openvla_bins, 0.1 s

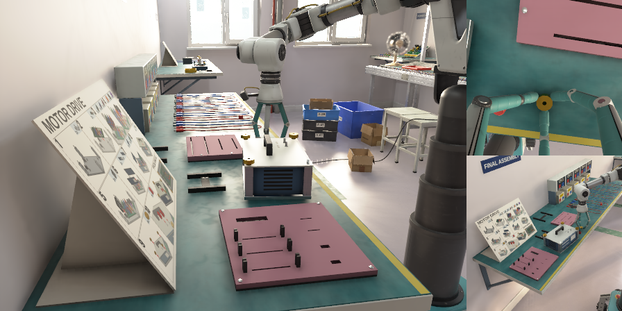R 112 -23 1152, 1 95 32, 23 -31 92, 22, tips 0 -17 199, 15 9 199, -16 9 199. Base. Camera 361, -1 -95 -32

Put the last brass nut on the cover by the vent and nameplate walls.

128 128 128 128 128 128 7 128 131 127 123 125 126 133 126 126 128 128 128
